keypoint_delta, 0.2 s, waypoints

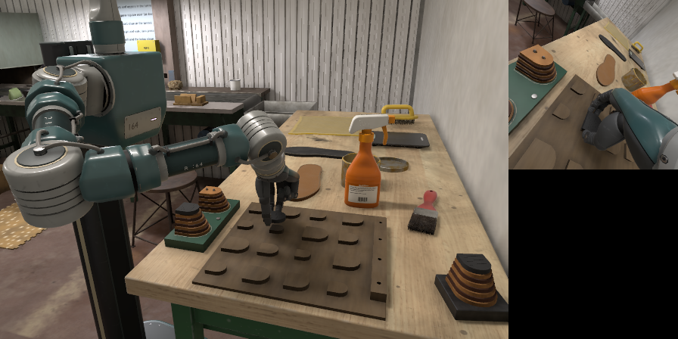R 25 369 717, 1 100 -1, 32 1 95, 34, tips 15 22 124, 24 71 125, 7 71 125, -10 40 61, -21 40 55. Camera 1314, -1 35 94, 100 3 0

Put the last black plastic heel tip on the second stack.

R467473522505501514495501486t501512498i499493499m500494498r500500498l500500499
